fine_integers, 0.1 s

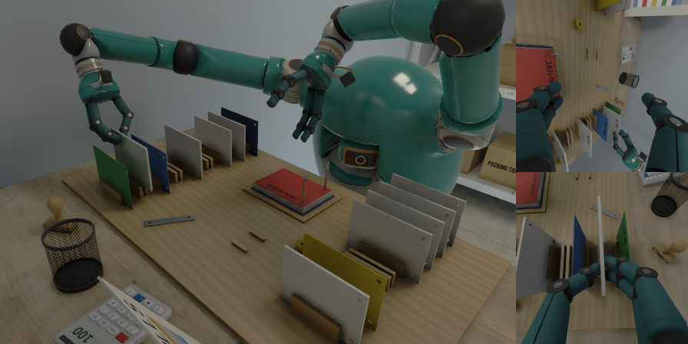R 588 -332 137, 0 58 -82, 100 1 0, 0, tips 0 -7 145, 12 9 146, -12 8 146. L 376 -11 219, 71 0 -70, 70 1 71, 116, tips 0 67 146, 12 -65 147, -12 -66 147. Base. Camera 962 488 512, -62 -62 -48, -71 70 2
58832,-33193,13733,-18595,-18821,-5932,0,0,-747,14475,1151,867,14595,-1151,842,14614,37558,-1104,21929,17482,17640,7306,11607,0,6749,14572,1152,-6547,14651,-1152,-6590,14694,0,0,0

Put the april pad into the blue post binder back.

58710,-30253,18265,-18605,-18817,-5899,9,0,1551,13177,1151,-941,13660,-1151,-1048,13679,37524,-1737,21939,17247,17423,7569,11658,0,6811,14535,1151,-6534,14717,-1151,-6621,14686,-5,-2,0
